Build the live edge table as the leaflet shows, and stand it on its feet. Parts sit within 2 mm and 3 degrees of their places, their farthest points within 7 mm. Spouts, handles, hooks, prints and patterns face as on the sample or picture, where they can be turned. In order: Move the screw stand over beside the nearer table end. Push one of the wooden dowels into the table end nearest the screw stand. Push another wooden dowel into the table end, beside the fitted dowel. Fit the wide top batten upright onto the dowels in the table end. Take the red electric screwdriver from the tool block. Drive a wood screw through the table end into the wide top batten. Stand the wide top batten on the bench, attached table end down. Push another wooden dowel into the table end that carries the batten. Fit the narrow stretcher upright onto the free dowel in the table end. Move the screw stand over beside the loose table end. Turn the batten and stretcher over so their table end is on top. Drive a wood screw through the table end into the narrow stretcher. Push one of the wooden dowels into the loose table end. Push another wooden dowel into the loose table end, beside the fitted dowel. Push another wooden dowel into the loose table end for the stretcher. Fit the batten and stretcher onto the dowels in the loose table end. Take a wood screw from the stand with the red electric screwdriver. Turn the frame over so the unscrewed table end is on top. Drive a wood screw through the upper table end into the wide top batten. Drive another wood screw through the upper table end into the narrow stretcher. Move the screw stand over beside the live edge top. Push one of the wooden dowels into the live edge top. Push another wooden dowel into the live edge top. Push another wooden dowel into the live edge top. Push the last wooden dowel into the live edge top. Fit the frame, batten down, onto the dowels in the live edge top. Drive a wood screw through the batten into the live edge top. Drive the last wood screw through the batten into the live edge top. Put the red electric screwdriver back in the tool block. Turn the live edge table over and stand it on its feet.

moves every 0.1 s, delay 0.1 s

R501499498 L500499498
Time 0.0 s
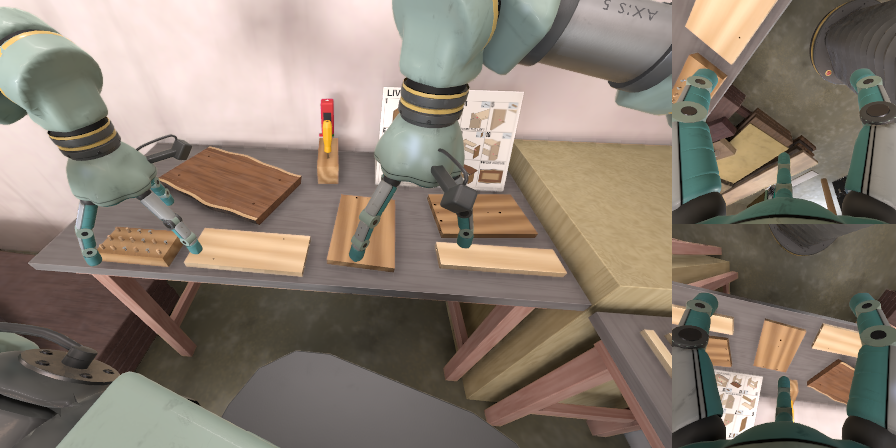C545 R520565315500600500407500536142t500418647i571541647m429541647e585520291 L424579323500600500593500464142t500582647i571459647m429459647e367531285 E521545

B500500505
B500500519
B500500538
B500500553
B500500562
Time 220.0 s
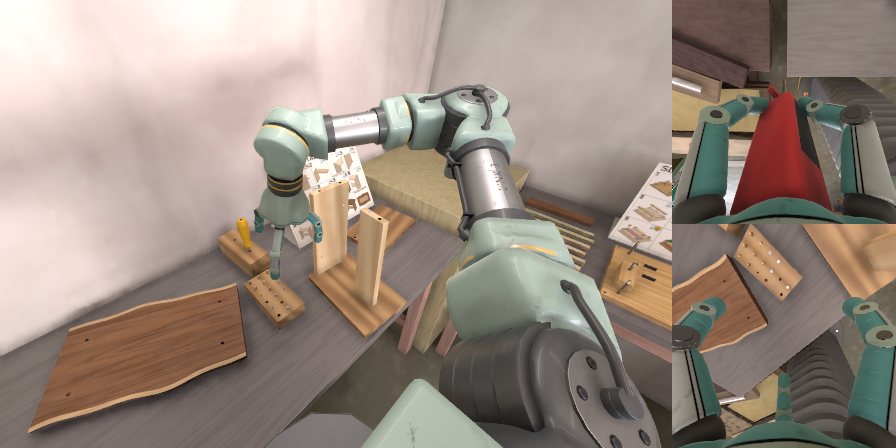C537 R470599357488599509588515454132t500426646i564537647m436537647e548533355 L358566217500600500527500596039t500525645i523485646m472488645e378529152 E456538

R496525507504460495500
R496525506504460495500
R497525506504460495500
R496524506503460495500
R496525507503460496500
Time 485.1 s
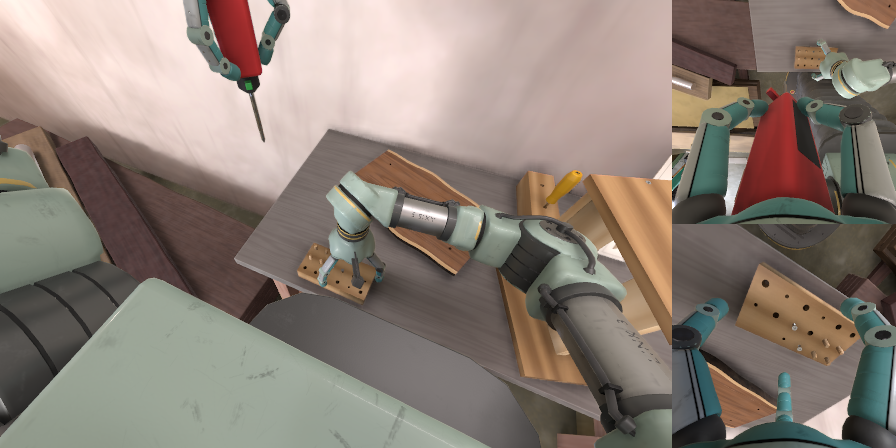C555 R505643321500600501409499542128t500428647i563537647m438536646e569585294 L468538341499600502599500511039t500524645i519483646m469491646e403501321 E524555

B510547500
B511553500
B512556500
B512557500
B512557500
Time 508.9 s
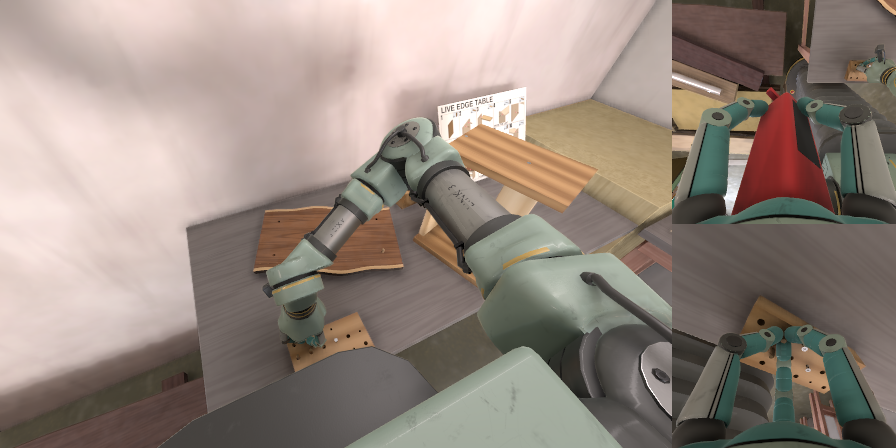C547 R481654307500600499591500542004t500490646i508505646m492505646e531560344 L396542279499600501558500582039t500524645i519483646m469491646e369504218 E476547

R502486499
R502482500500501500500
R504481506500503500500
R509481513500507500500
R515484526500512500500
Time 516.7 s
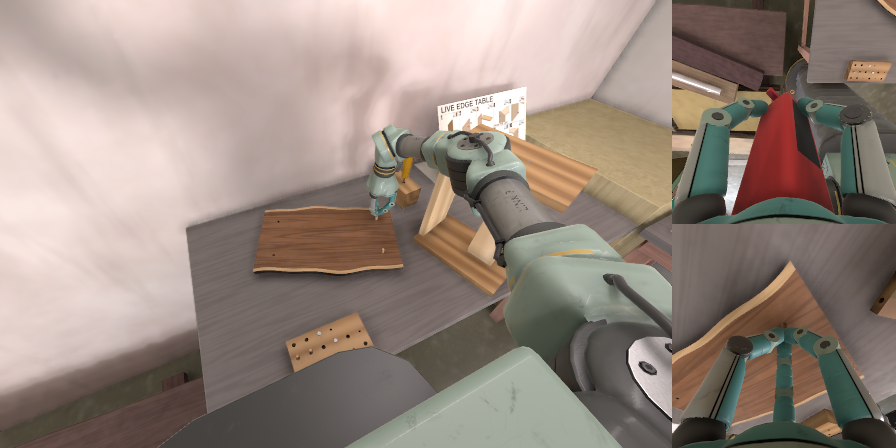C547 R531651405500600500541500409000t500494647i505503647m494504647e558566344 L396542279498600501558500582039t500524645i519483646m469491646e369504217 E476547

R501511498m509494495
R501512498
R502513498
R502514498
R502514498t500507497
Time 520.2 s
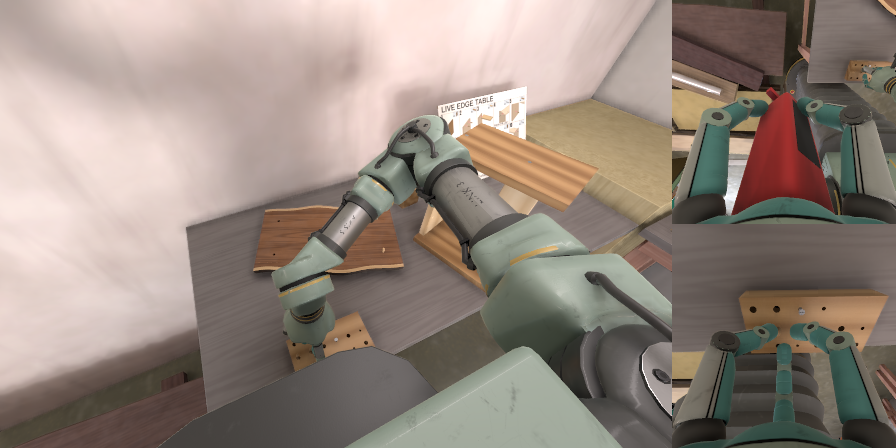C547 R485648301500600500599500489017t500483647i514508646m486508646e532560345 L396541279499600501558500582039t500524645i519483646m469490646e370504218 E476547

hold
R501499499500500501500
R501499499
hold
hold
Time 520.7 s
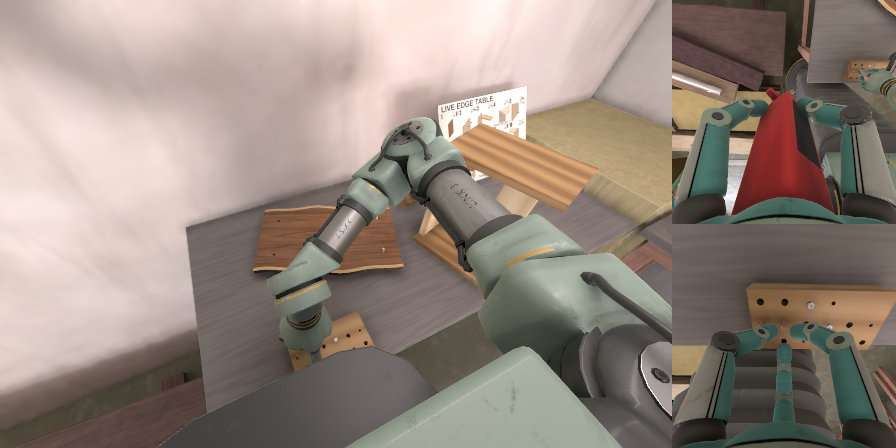C547 R484648300500600499600500490017t500483647i514508646m486508646e531561344 L396541279499600501558500582039t500524645i519483646m469490646e370504218 E476547

hold
hold
R502499500
R503499501
hold
hold
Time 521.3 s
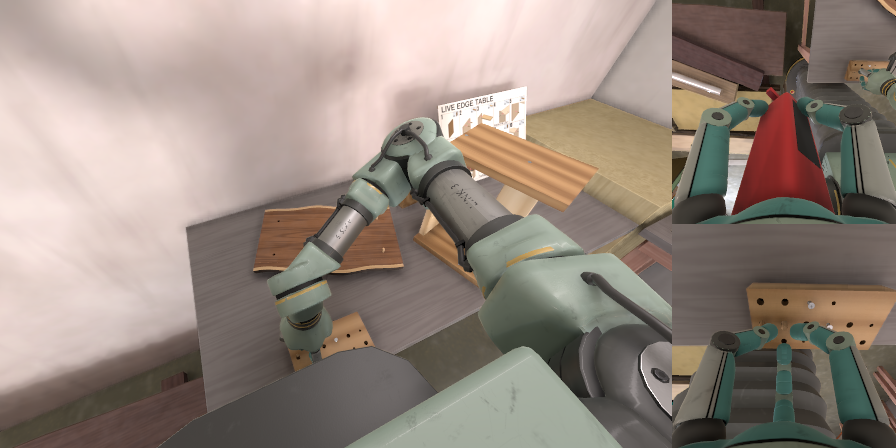C547 R485648300500600499599500490017t500483647i514508646m486508646e532561344 L396541279499600501558500582039t500524645i519483646m469490646e370504218 E476547

hold
R501501499
R501503500
R501506500501499500500
R501508500
R501510499
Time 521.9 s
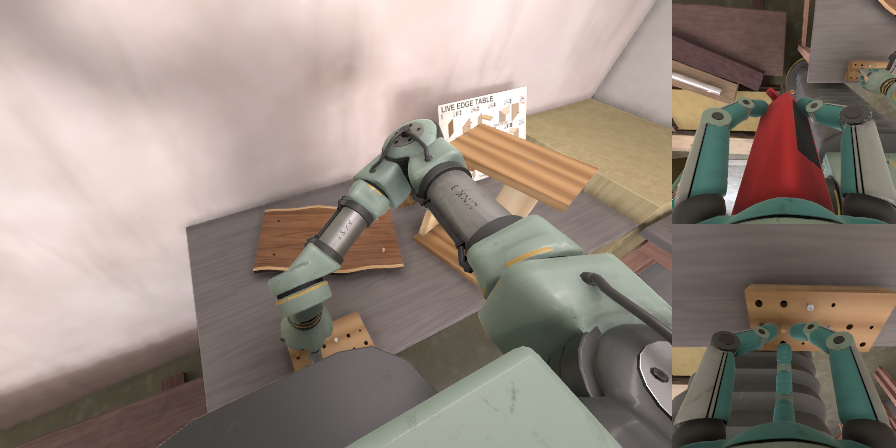C547 R484650301500600500600500491017t500483647i514508646m486508646e531562344 L396541279499600501558500582039t500524645i519483646m469490646e370504218 E476547

R501510499
R502508499
R502505499
R501502500
hold
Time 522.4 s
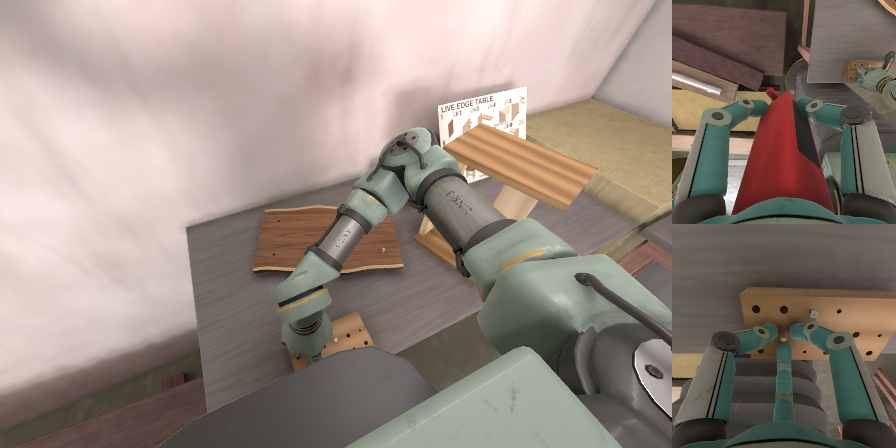C547 R485654300500600500600500491017t500483647i514508646m486508646e531565344 L396541279499600501558500582039t500524645i519483646m469490646e370504218 E476547

hold
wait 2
Rt500505500i496498500m503498500
R502499499
Rt500505500m504498500
Rt500505500i496498500m504498500
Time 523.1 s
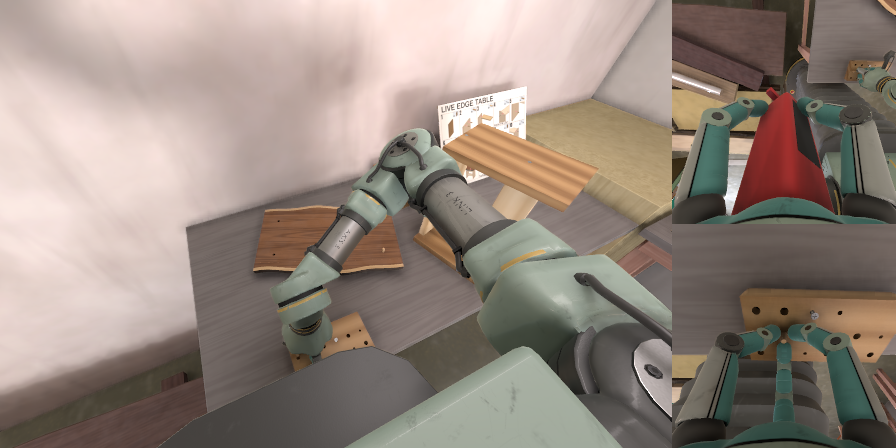C547 R484654301500600500600500491010t500488647i511506646m488507646e531565344 L396541279499600501558500582039t500524645i519483646m469490646e370504218 E476547

Rt500505500i496498500m504498500
Rt500505500i496498500m504497500
Rt500502499i499499499m501499499
Rt500504497i495497496m505496496
Rt500507495i492495494m509495494
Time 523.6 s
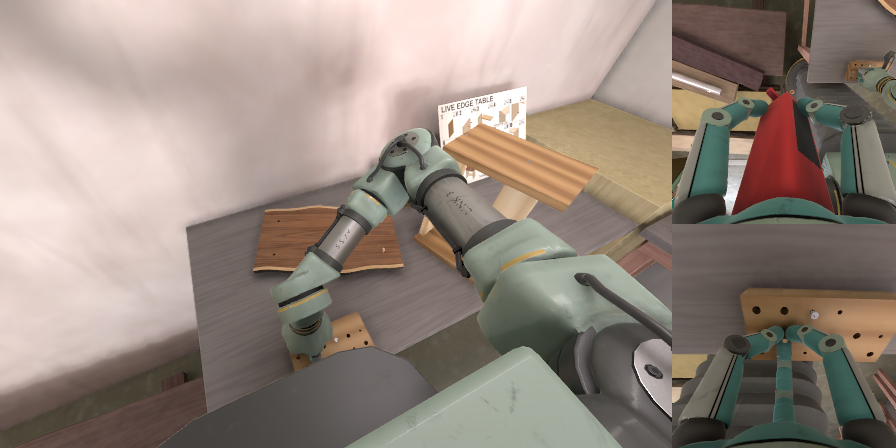C547 R484654301500600500600500491004t500491647i509505646m491506646e531565344 L396541279499600501558500582039t500524645i519483646m469490646e370504218 E476547

Rt500507496i492495495
Ri493496496m508496496
hold
hold
hold
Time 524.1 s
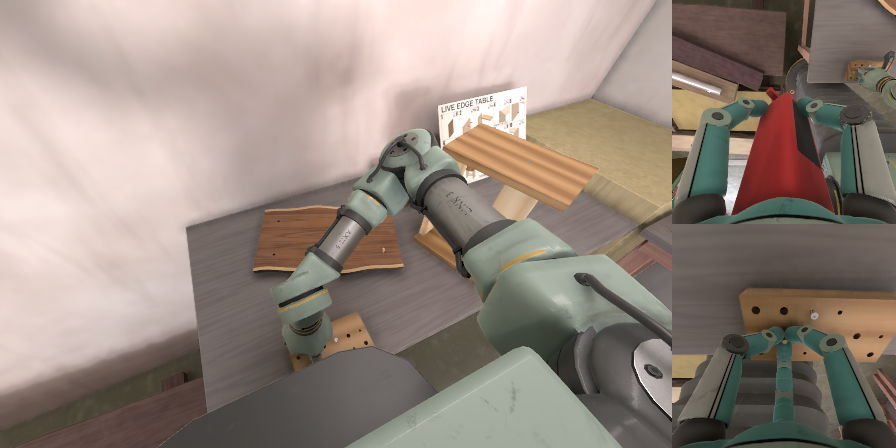C547 R484654301500600500600500491004t500491646i508505646m491506646e531565344 L396541279499600501558500582039t500524645i519483646m469490646e370504218 E476547

R501498499
R501496500
R501493500
R502491500
R502488499
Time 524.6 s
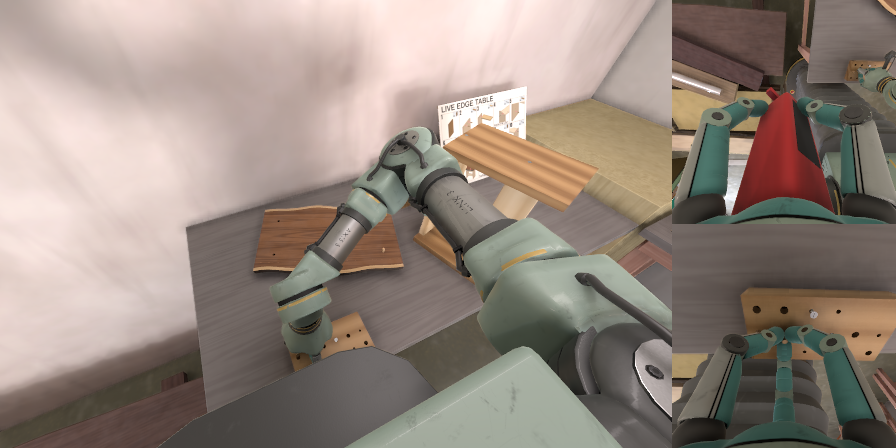C547 R484652301500600500600500491004t500491646i509505646m491506646e531564344 L396541279499600501558500582039t500524645i519483646m469490646e370504218 E476547

R501484499
R499482503500501500500
R496481509500502500500
R492484521500505500500
R487487532500507500500
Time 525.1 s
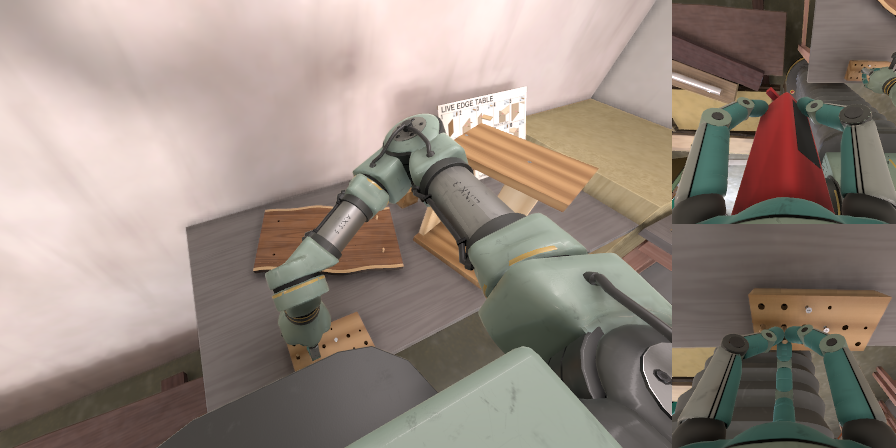C547 R482644306500600500599500487003t500491646i509505646m491506646e532558345 L396541279499600501558500582039t500524645i519483646m469490646e370504218 E476547

R480492545500510500500
R476497554500512500500e500492500
R473499560500514500500e498496500
R472500562500514500500e493500499
R473501562501514500500e488504498
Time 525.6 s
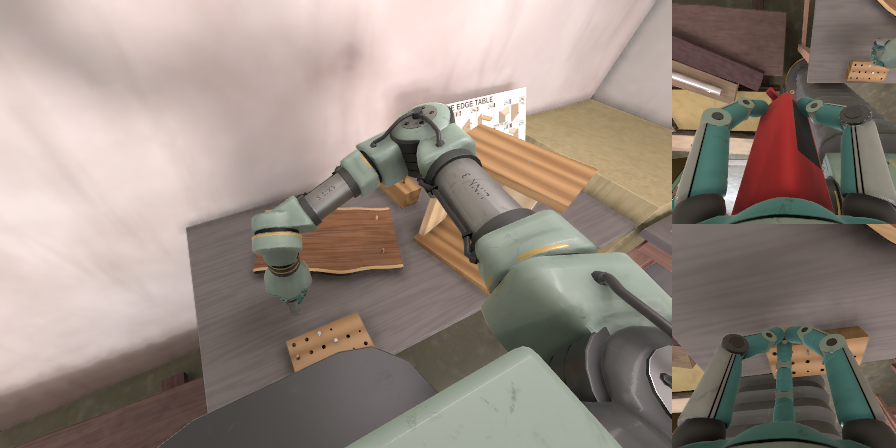C547 R470644332501600499594499467003t500491646i509505646m491506646e533555345 L396542279499600501558500582039t500524645i519483646m469490646e369504218 E476547

R473501562501514500500
R472500562501514501500
R473500561501514501500
R476502555501513501500
R479505548501511500500
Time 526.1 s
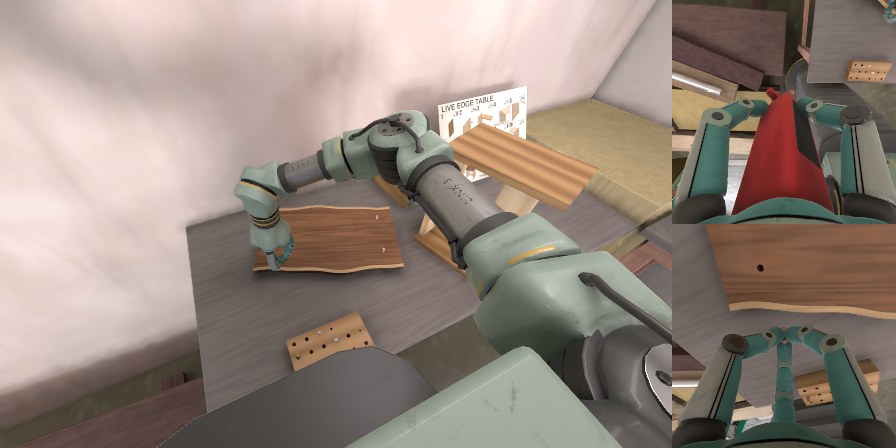C547 R458645357501600499586499449003t500491646i509505646m491506646e522558342 L396541279499600501558500582039t500524645i519483646m469490646e370503217 E476547

R485506535501508500500
R491507524501505500500
R497506512501503501500
R500505504
R501502500i493497497m508495495
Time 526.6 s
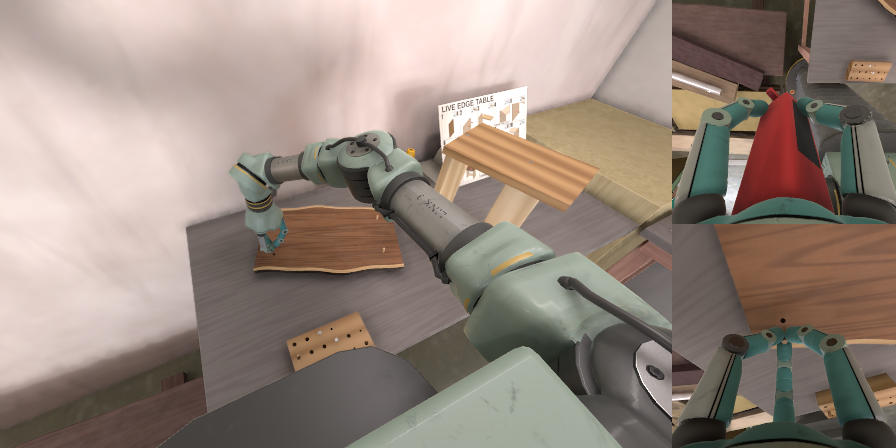C547 R453648368500600500582500442003t500491646i509505646m491506646e513564339 L397541279499600501558500582039t500524645i519483646m469490646e370503217 E476547

hold
hold
hold
R502501499
R502503499
R502505499
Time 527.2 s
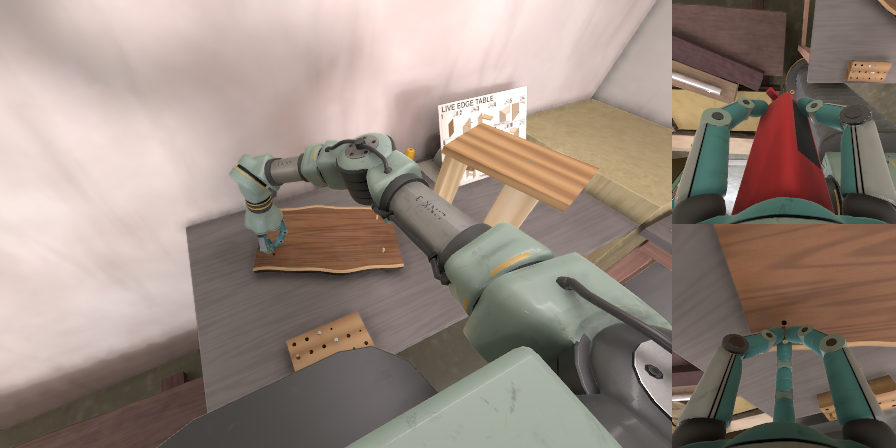C547 R453649368500600500582500442004t500491646i509505646m491506646e513565338 L396541279499600501558500582039t500524645i519483646m469490646e370503217 E476547

R502506499
R502507499
R502507499
R502505499
hold
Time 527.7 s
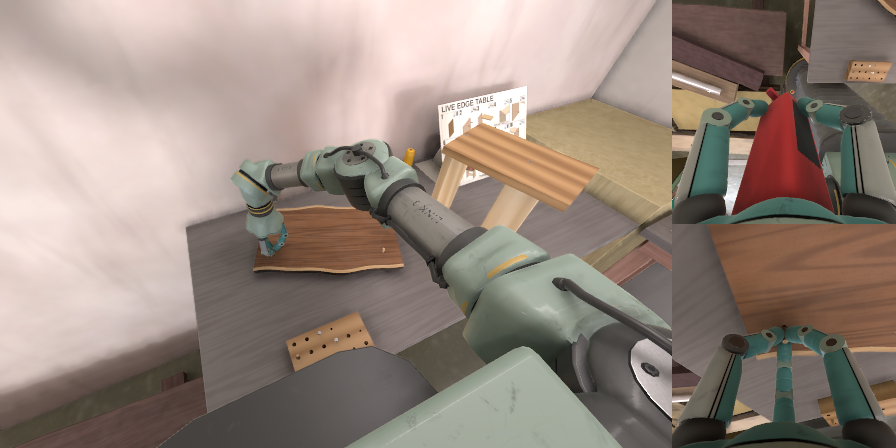C547 R453653368500600500582500442004t500491646i509505646m491506646e512567338 L396541279499600501558500582039t500524645i519483646m469490646e370503217 E476547

R502500499
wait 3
Rt500503499i496498498m504498498
Rt500499500i500500501m501500500
Rt500498500i501501500m499501500 Lt499468480i462523469m547522467
Rt500497500i503502500m498501500
Rt500497500m497502500
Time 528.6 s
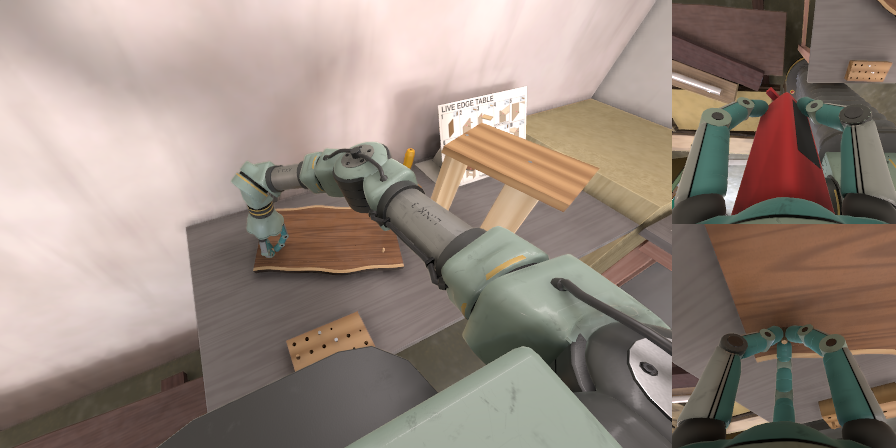C547 R453653368500600500582500442008t500489646i510506646m489507646e511567338 L396541279499600501558500582039t500524645i519483646m469491646e370503218 E476547

R502498499
Rt500498500m499501500
Rt500498500i501500500
R502496499i501500500
R502492499
R502488499
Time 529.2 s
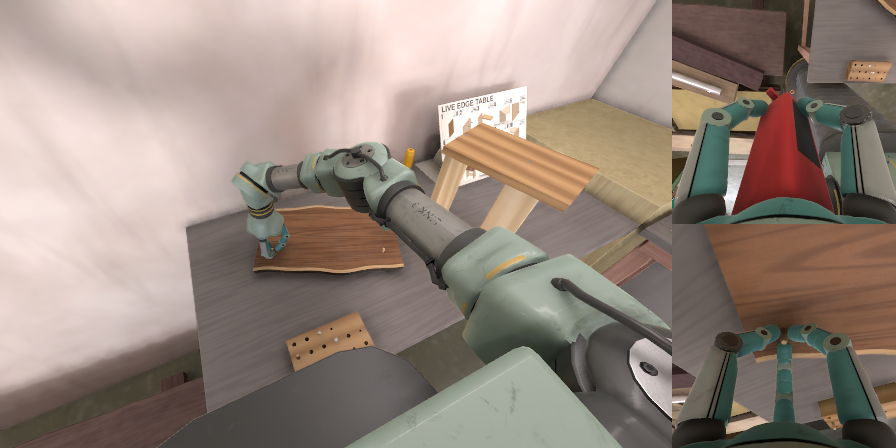C547 R453652368500600500582500442013t500486647i512507646m487508646e512567338 L396541279499600501558500582039t500524645i519483646m469491646e370503217 E476547

R502486498
R502488498i501500500
R502492498
Rm499500500
hold
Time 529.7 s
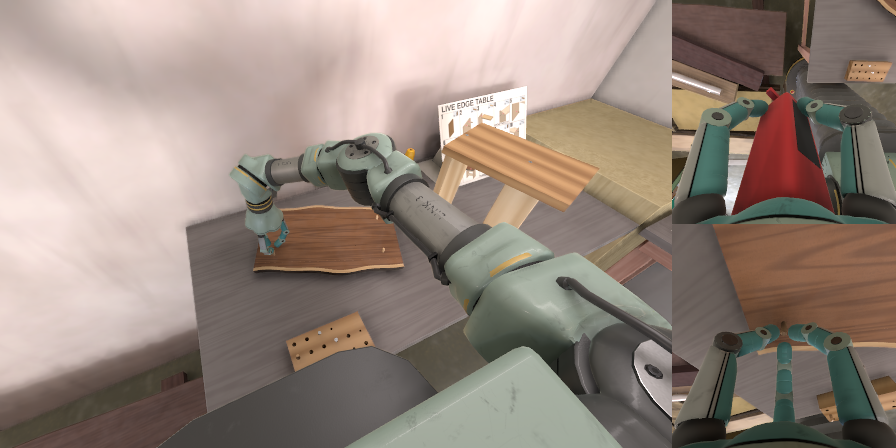C547 R453648368500600500582500442013t500485647i513507646m487508646e513564339 L396541279499600501558500582039t500524645i519483646m469491646e370503217 E476547

hold
R501499499t500504500i497499500m503498500
Rt500505500i496498500
Rt500505500m504498500
R502500499t500505500i496498500m504498500
R502501499t500505500i496498500m504498500
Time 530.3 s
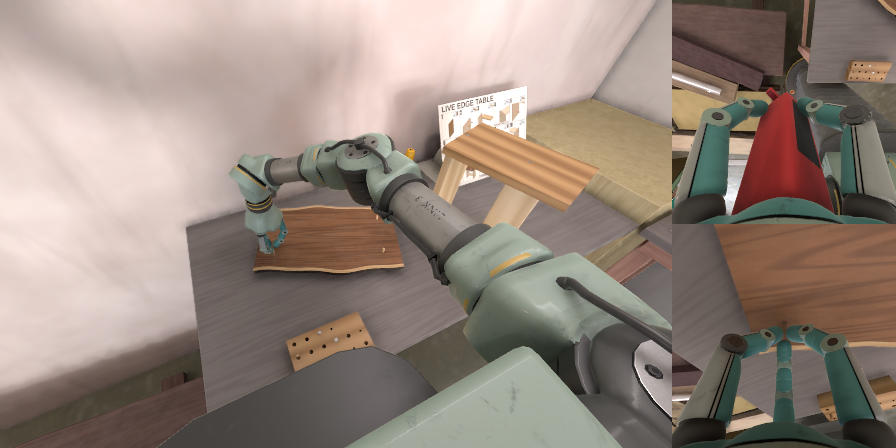C547 R453649368500600500582500442003t500492647i509505646m491506647e512564338 L396541279499600501558500582039t500524645i519483646m469491646e370503217 E476547

R502503499t500505500i496498500m504497500
R502506499i496497500m504497500
R502508498t500502499i498498499m502499499
R502509498t500505498i494496497m505496497
R502510499t500507496i492496495m507496495
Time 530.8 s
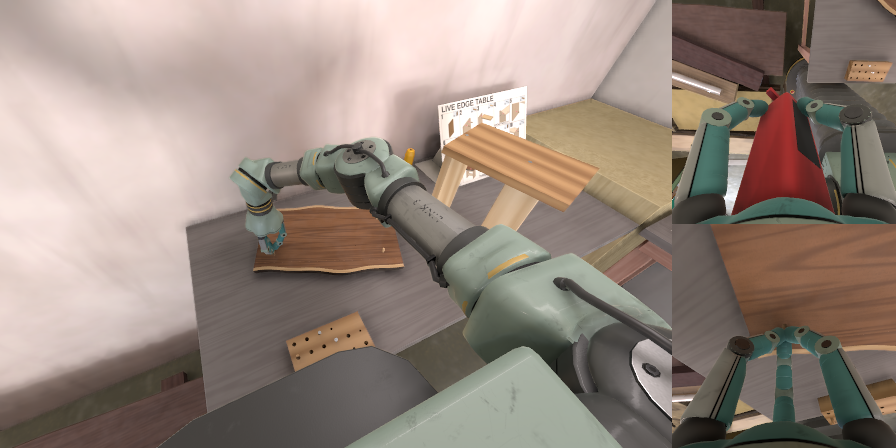C547 R453651368500600500582500442000t500495647i507503647m494504646e512566338 L396541279499600501558500582039t500524645i519483646m469491646e370503218 E476547

R502512499t500506497
R502513499
R502514498m506495497
R503513498
R503512498
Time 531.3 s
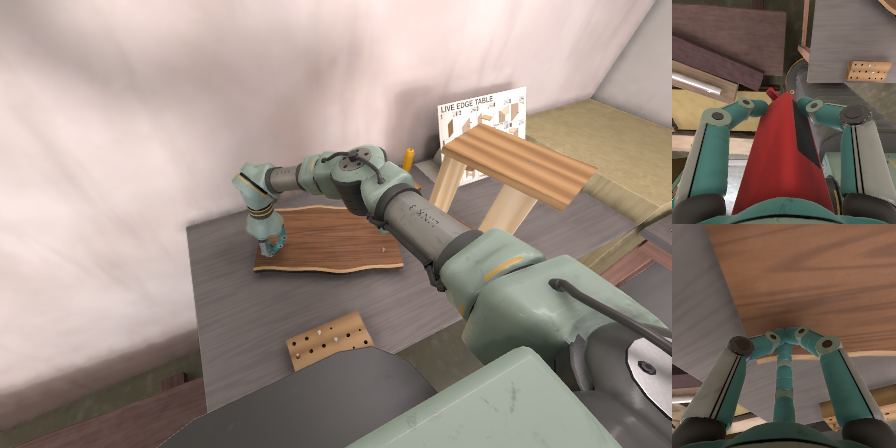C547 R452654369500600500581500442000t500496646i506503646m494504646e510569338 L396541280499600501558500582039t500524645i519483646m469491646e370504219 E476547

hold
hold
Rt500506497i491499496m510499496
Rt500507496i489498495m511499495
R505503497t500508496i488497494m512498494
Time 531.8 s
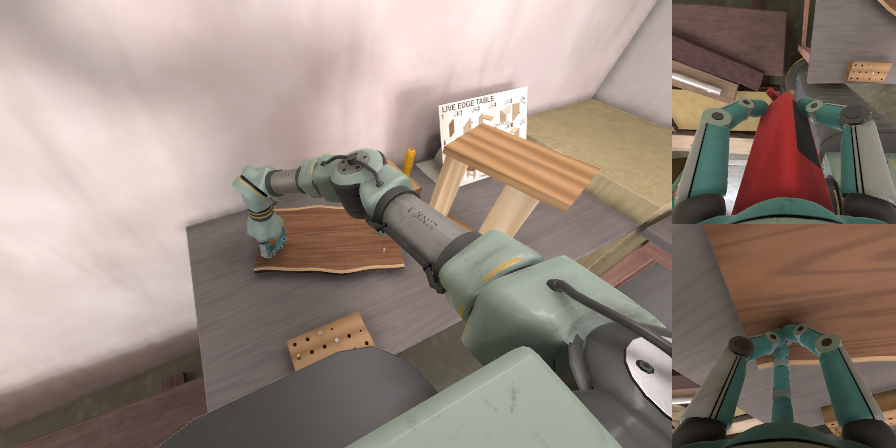C547 R453656369500600500582500442000t500495646i508501646m491500646e511570336 L397541279499600501558500582039t500524645i519483646m469491646e370503218 E476547

R503501498t500509495i487496493m513497493
R501499499i485496492m515496492
R500494500t500511494i484495491m516495491
R500489500t500512493i483494490m517494490
R501481499i482493490m518494490
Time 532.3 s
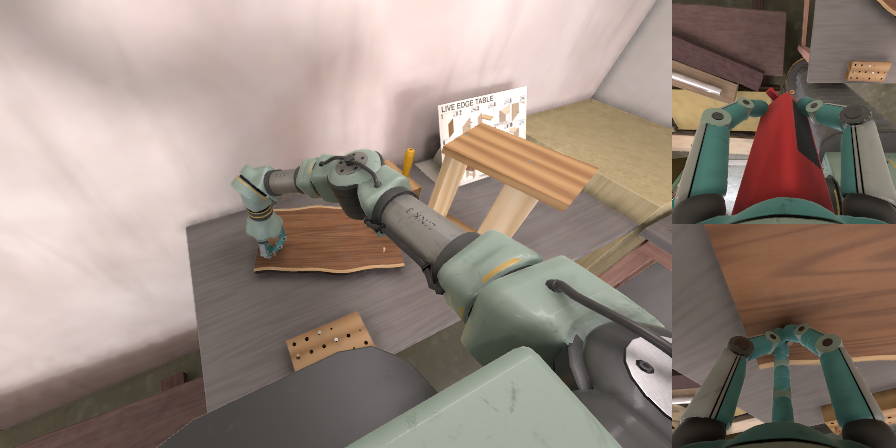C547 R452654369500600500582500442000t500496646i508502647m491502646e509569336 L396541279499600501558500582039t500524645i519483646m469491646e370503217 E476547

R503477498t500513493i482492489m519493489
R505477497t500514492i481491488m519492488
R506480496i480490487m520491487
R505488497t500515491i479490486m521490486
Rt500516490i478489485m522490485
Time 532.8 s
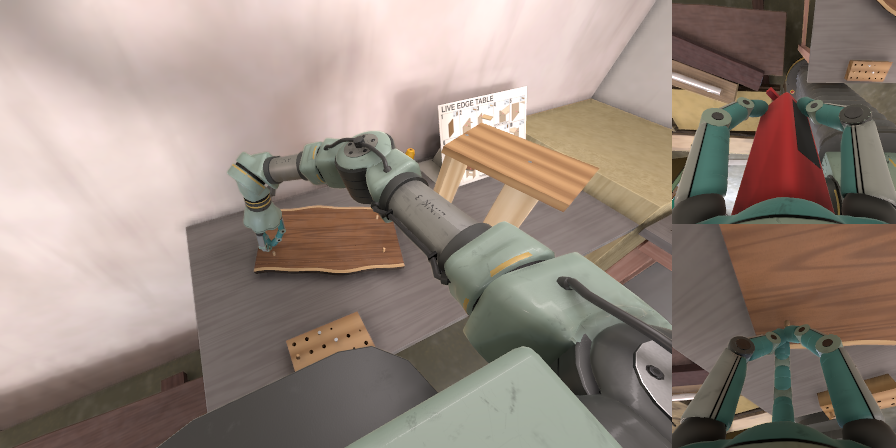C547 R453646368500600500582500442000t500496646i508503647m492502646e513562339 L396541279499600501558500582039t500524645i519483646m469491646e370503217 E476547

Rt500510494i485493491m515494491
Rt500503498i494498497m506499497
R502498498t500501499i495499498m505500498
R502498498i495500498m505500498
R503498498
R504499493500498500500t500498499i498501498m502502498
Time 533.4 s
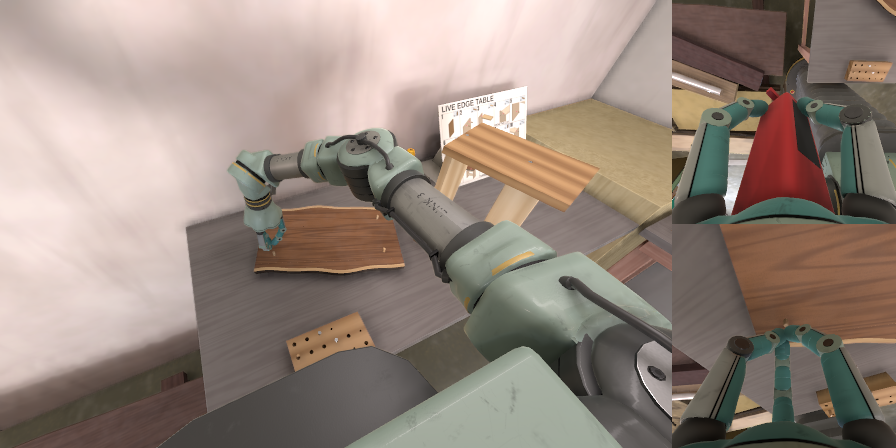C547 R453646368500600500582500442000t500495646i509504647m491503647e513562339 L396541279499600501558500582039t500524645i519483646m469491646e370503217 E476547

R506499487500495500500t500491499i503504499m497505499
R510499474500489500500t500487500i507506500m494507500
R515499463500484501500
R520499449500479501500t500495501m495503501
R523500441500476500500i502501500m498501500
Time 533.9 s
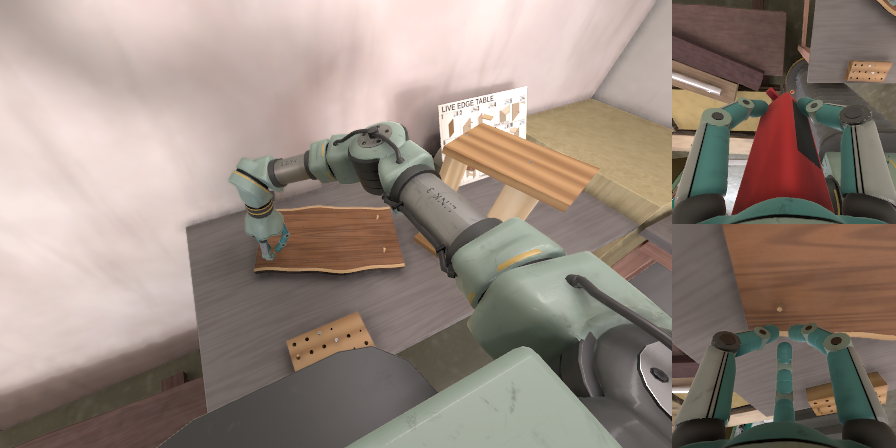C547 R457646358500600500590500455018t500483646i514509647m486509647e522559342 L396541279499600501558500582039t500524645i519483646m469491646e370503217 E476547

R524500435500473500500
R524500434499472500500m500499500
R524501433499472500500i499499500
R524501433499473499500t500501500m501499500
R524501434499473499500m501499500
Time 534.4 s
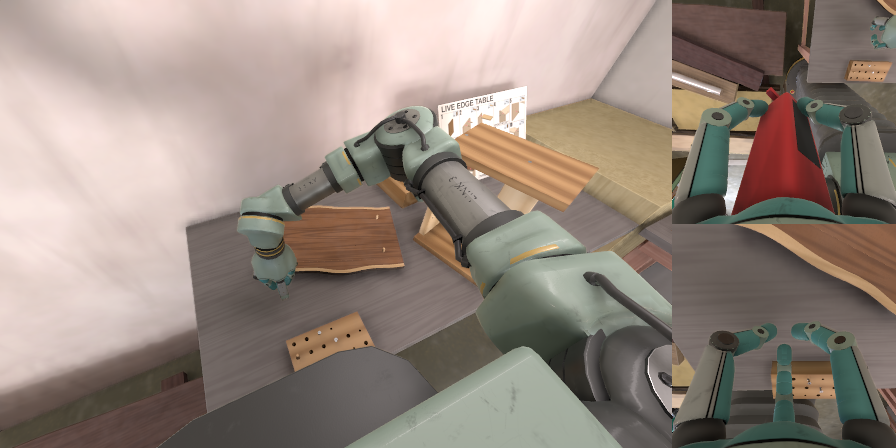C547 R467647329499600500600501497019t500482647i515509647m485509647e528556344 L396541279499600501558500582039t500524645i519483646m469491646e370504218 E476547

R523500436499473500500
R522500442500475500500
R519500450500479500500
R514500463500485500500
R510500474499490500500
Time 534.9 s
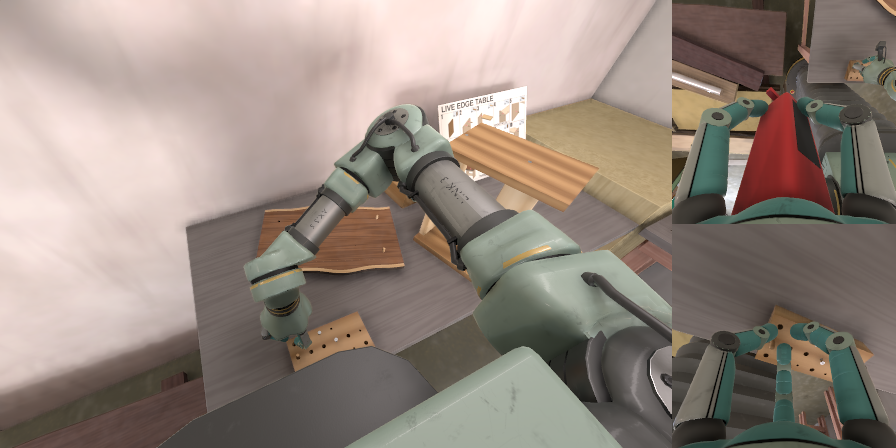C547 R476647302500600501594500535017t500483647i514508647m486508647e522556343 L396541279499600501558500582039t500524645i519483646m469491646e370503218 E476547

R506499487499494500500
hold
R502499499
hold
hold
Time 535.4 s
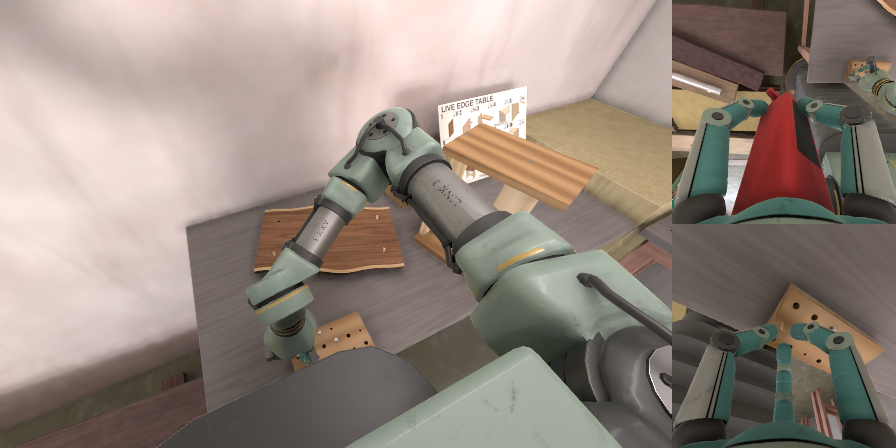C547 R478648297500600500591501542017t500483647i514508647m486508647e521556342 L396541279499600501558500582039t500524645i519483646m469491646e370503218 E476547

R501501499
R501503499
R501506499501501499500
R501508500
R501510500
R501510500
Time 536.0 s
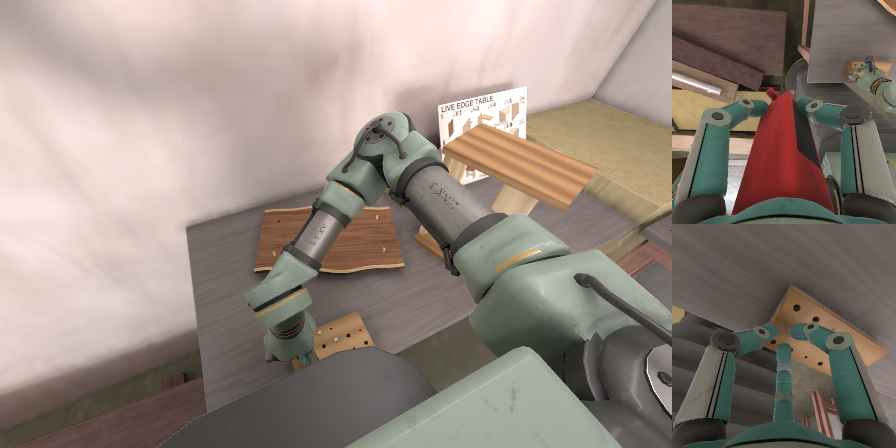C547 R478650297501600500591499541017t500483647i514508647m486508647e520559342 L396541279499600501558500582039t500524645i519483646m469491646e370503218 E476547

R501508499
R501505499
R502503499
hold
hold
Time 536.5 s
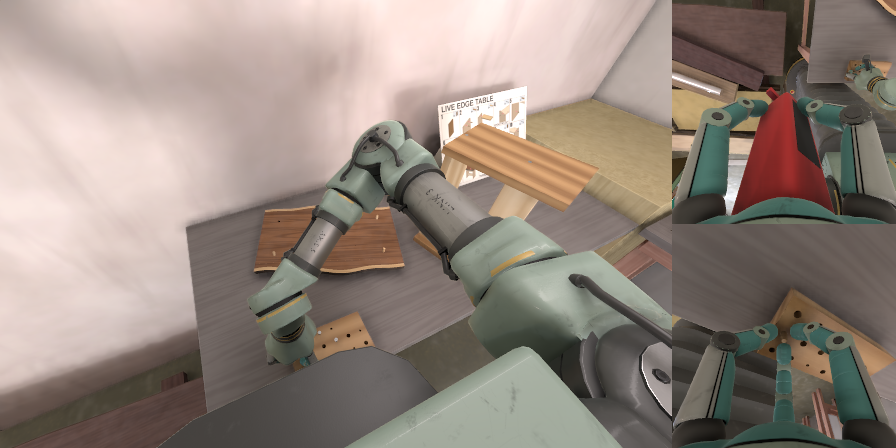C547 R477654297501600500591499541017t500483647i514508647m486508647e519561342 L396541279499600501558500582039t500524645i519483646m469491646e370503218 E476547

R501499499
hold
hold
Rt500504500i496498500m504498500
Rt500505500i496497500
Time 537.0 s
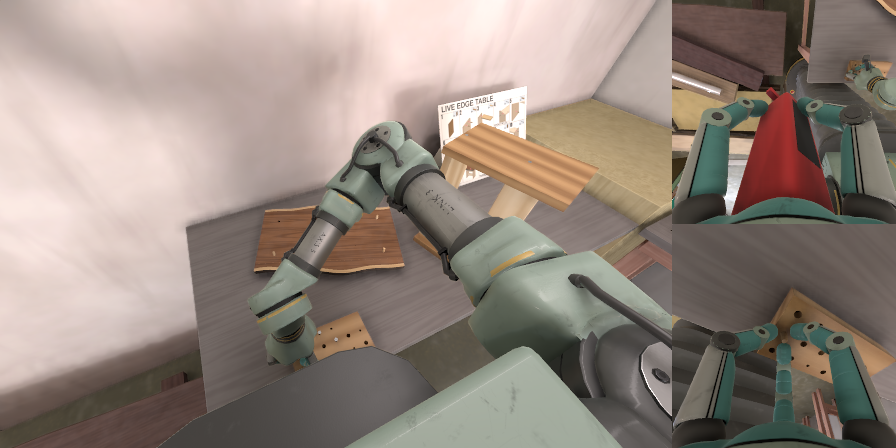C547 R477654297501600500591499541017t500483647i514508647m486508647e519561342 L396541279499600501558500582039t500524645i519483646m469491646e370503218 E476547

Rt500505500i495497500m504497500
Rt500505500i495497500m505497500
Rt500505500i495497500m505497500
Rt500505500i495497500m505497500
Rt500503498i496498497m504498497
